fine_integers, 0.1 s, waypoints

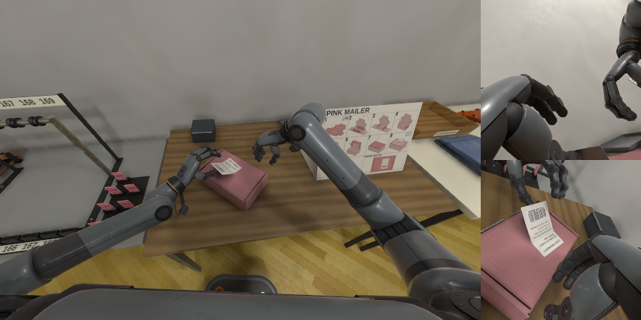R 524 -79 928, -7 -3 -100, 47 88 -6, 30, tips 17 23 123, 26 69 125, 6 70 125, -15 69 121. L 499 106 929, 56 -70 -44, -52 11 -85, 47, tips 17 -15 123, 26 -78 124, 6 -78 124, -15 -78 121. Base. Head 2 49. Camera 128 2 1382, 65 2 -76, 3 -100 0
52381,-7935,92797,-7426,-29892,729,2991,1714,2302,12325,2551,6887,12475,560,6997,12459,-1452,6862,12093,49864,10584,92917,-12330,22013,-15577,4684,1652,-1478,12316,2639,-7807,12433,560,-7816,12430,-1536,-7783,12064,0,0,0,319,8612

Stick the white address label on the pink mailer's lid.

50740,-6960,92440,-8249,-29480,939,2614,1710,2401,12322,2567,6553,12476,560,6647,12460,-1465,6512,12095,49915,10476,92766,-11955,22562,-15599,4335,1665,-1874,12317,2641,-7726,12433,560,-7737,12430,-1538,-7303,12063,-3,0,0,323,8612
